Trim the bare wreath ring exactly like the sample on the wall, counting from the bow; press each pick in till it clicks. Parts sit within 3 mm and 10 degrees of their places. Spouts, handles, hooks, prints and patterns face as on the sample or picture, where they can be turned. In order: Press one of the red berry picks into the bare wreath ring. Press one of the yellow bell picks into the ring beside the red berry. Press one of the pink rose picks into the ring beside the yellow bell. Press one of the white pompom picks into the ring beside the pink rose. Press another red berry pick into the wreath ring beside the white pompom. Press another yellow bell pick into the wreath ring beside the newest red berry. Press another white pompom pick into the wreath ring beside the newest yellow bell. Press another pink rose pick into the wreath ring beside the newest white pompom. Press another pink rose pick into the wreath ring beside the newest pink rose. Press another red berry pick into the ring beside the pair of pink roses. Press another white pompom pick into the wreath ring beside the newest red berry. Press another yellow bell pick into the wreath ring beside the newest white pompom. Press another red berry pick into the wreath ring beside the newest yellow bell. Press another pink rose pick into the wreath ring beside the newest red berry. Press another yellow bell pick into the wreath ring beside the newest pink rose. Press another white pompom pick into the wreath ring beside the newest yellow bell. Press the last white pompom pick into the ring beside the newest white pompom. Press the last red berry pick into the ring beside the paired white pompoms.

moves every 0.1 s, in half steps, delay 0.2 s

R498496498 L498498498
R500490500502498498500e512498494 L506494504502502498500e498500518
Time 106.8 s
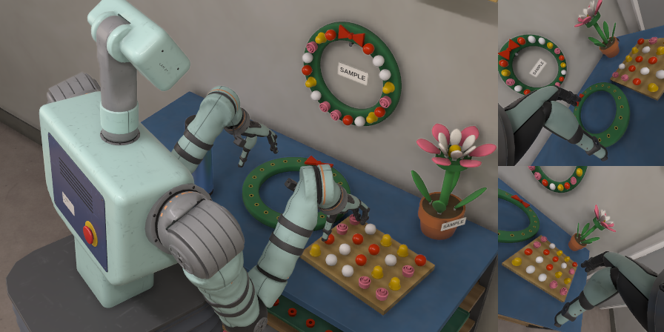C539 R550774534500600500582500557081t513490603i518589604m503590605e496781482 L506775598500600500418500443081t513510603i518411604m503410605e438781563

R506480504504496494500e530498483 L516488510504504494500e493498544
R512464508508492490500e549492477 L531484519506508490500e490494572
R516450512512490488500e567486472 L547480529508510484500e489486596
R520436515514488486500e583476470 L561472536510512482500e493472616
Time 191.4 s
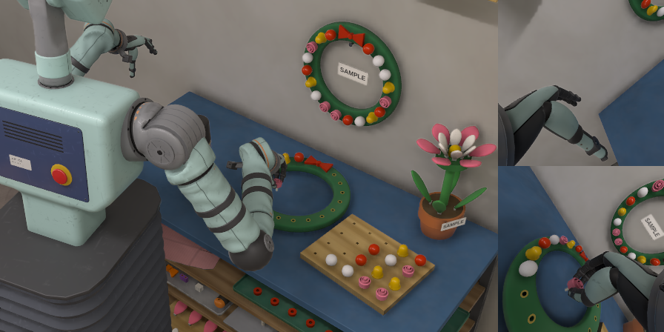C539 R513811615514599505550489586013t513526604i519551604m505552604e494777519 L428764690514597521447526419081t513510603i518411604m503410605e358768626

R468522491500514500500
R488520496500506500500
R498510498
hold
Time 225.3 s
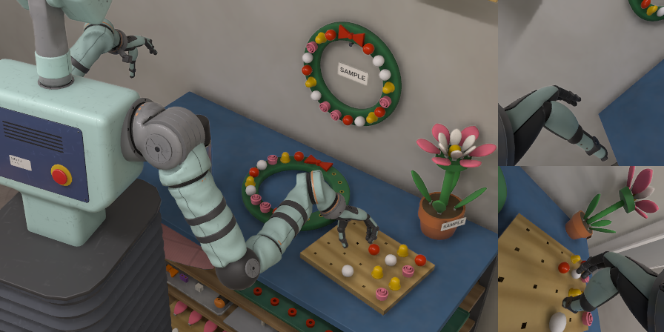C539 R569814560515596476597490521046t513510605i520569605m505569605e496773505 L428764689515597521447526419081t513510603i518411604m503410605e358768626

R523516475496506498500
R508514490498504498500
R500506496498502498500
hold
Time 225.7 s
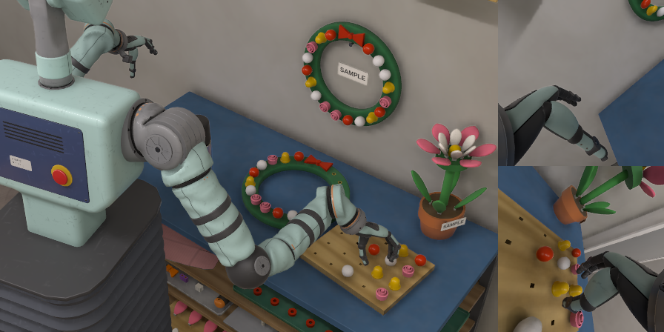C539 R577818552515595471598490515046t513510605i520569605m505569605e499771505 L428764689514597521447526419081t513510603i518411604m503410605e358768626

R498496500
hold
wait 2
R498510500t500505500i500495500m500495500
R498522500
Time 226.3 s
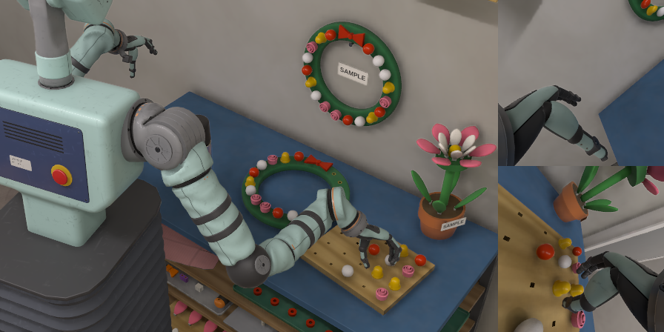C539 R577819552515594470598489515046t513510605i520569605m505569605e499772505 L428764689514597521447526419081t513510603i518411604m503410605e358768626

R498522500t500505500i500495500m500495500
R498520498t499504500i500495500m500495500
R496512498t499504500i500495500m500495500
R498504498t500504500i500495500m500495500
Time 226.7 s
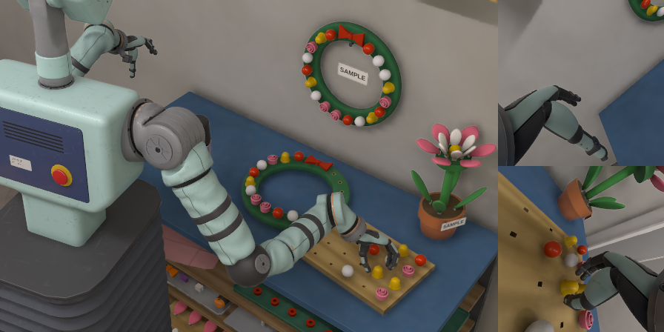C539 R577825552515594470598489515034t513515605i520562605m505562605e498772506 L428764689514597521447526419081t513510603i518411604m503410605e358768626

R498500500t500504500i500495500m500495500
Rt500505500i500494500m500495500
Rt500505500i500494500m500495500
Rt500505500i500494500m500495500
